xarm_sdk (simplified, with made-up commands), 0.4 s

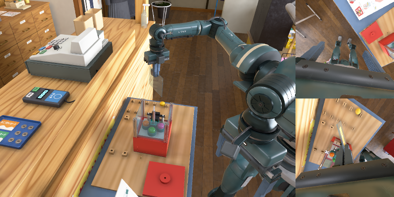R 280 -555 309, 0 0 -100, -100 -6 0, 2. L 406 94 448, 0 0 -100, 0 -100 0, 110. Base. Camera 717 275 876, -34 -72 -61, -91 42 1
right.set_servo_cartesian([280.5, -554.8, 309.1, -179.8, -0.2, -86.8])
right.set_gripper_position(14)
left.set_servo_cartesian([405.8, 93.9, 448.3, -180.0, 0.0, 0.1])
left.set_gripper_position(850)
base.move(0.0, 0.0, 0.0)

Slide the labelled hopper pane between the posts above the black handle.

right.set_servo_cartesian([306.0, -492.7, 341.7, -180.1, 0.0, -54.9])
right.set_gripper_position(0)
base.move(0.0, -0.1, 0.0)
